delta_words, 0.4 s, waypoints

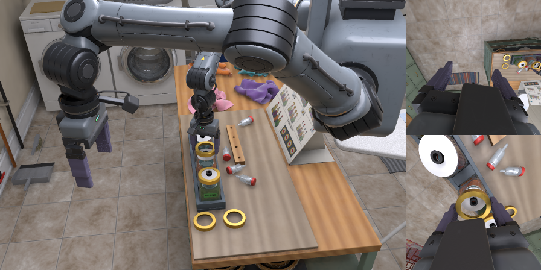R -17 948 1207, 1 100 0, 95 -1 -31, 77. L -224 515 616, 0 100 0, 16 0 99, 94. Base. Camera 1121, -2 59 81, 100 3 0

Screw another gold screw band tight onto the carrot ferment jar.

R down 12 close 10 L up 1 B500500500
